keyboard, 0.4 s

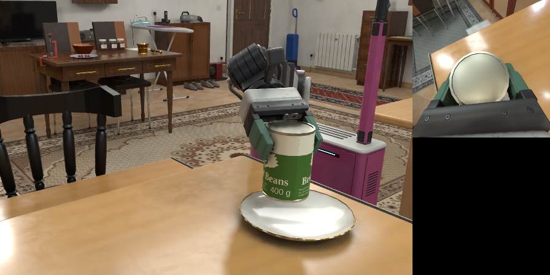R 131 211 641, 26 51 -82, -95 -1 -31, 73. Camera 433, 0 30 95, 100 -1 0

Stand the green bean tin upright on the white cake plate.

> d7 f8 s5 x10
